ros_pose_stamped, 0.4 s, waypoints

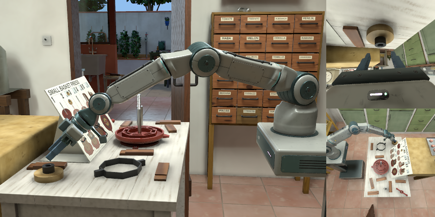R 876 239 85, 70 18 -69, -27 96 -2, 60. Base. Camera 426 1273 456, 9 -97 -21, -100 -9 0
pose: {position: {x: 0.8760, y: 0.2389, z: 0.0846}, orientation: {x: -0.131, y: 0.909, z: 0.044, w: 0.394}}
gripper: {position: 0.0600}
base: {forward: 0.0000, left: 0.0000, turn_left: 0.000}

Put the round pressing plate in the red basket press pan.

pose: {position: {x: 0.8909, y: 0.2450, z: 0.0372}, orientation: {x: -0.129, y: 0.909, z: 0.045, w: 0.395}}
